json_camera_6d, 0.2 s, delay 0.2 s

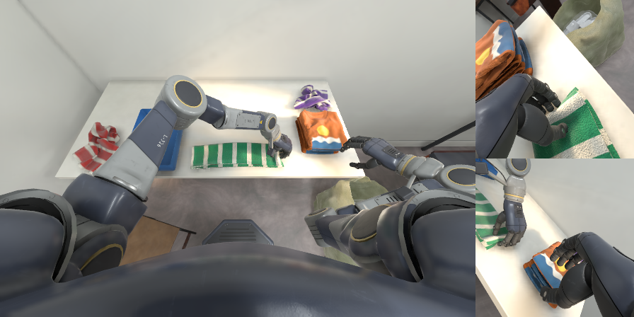R 391 -6 556, -19 15 97, -46 -89 5, 44, tips 15 17 124, 21 76 126, 4 77 126, -13 77 122, -27 79 109. L 185 -14 742, -10 46 88, -99 -6 -8, 28, tips 15 -25 125, 21 -67 126, 4 -67 125, -13 -67 122, -28 -71 109. Base. Head 0 62. Camera 666, 0 -47 -88
{"right": {"position": [0.391, -0.006, 0.556], "rotation": [-0.867, 0.440, -0.235, -0.462, -0.885, 0.048], "gripper": 0.044, "thumb": [0.015, 0.017, 0.124], "index": [0.021, 0.076, 0.126], "middle": [0.004, 0.077, 0.126], "ring": [-0.013, 0.077, 0.122], "little": [-0.027, 0.079, 0.109]}, "left": {"position": [0.185, -0.014, 0.742], "rotation": [-0.018, 0.884, -0.467, -0.995, -0.062, -0.079], "gripper": 0.028, "thumb": [0.015, -0.025, 0.125], "index": [0.021, -0.067, 0.126], "middle": [0.004, -0.067, 0.125], "ring": [-0.013, -0.067, 0.122], "little": [-0.028, -0.071, 0.109]}, "base": [0.000, 0.000, 0.000], "head": [-0.001, 1.081]}

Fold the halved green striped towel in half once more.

{"right": {"position": [0.391, -0.006, 0.556], "rotation": [-0.867, 0.440, -0.235, -0.462, -0.885, 0.048], "gripper": 0.045, "thumb": [0.015, 0.017, 0.124], "index": [0.021, 0.076, 0.126], "middle": [0.004, 0.076, 0.125], "ring": [-0.012, 0.076, 0.122], "little": [-0.027, 0.078, 0.109]}, "left": {"position": [0.180, -0.013, 0.743], "rotation": [-0.019, 0.884, -0.468, -0.995, -0.063, -0.077], "gripper": 0.011, "thumb": [0.015, -0.033, 0.125], "index": [0.021, -0.057, 0.126], "middle": [0.004, -0.059, 0.125], "ring": [-0.013, -0.058, 0.122], "little": [-0.028, -0.062, 0.109]}, "base": [0.000, 0.000, 0.000], "head": [-0.001, 1.081]}
